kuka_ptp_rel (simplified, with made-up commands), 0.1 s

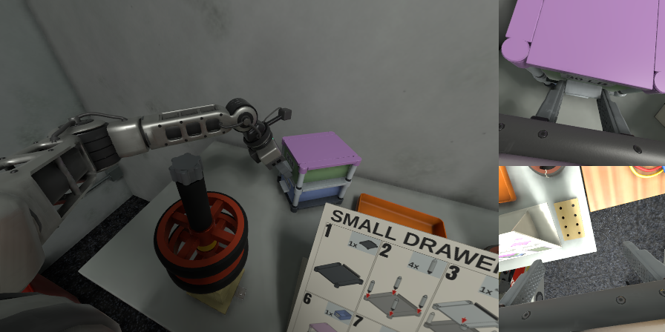R joints 26 113 -13 99 113 -100 3, 300 -501 319, 0 0 -100, 0 -100 0, 110. L joints 71 43 -75 92 -98 57 -10, 551 120 119, 33 -47 -82, -81 -58 0, 45. Torso joints 363. Base. Head 24 40. Camera 118 34 485, 70 31 -64, 41 -91 0

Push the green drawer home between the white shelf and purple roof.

R: PTP_REL {A1 -0.05, A2 -0.01, A3 0.04, A4 -0.02, A5 -0.01, A6 0.00, A7 0.00}
L: GRIP(35.4)
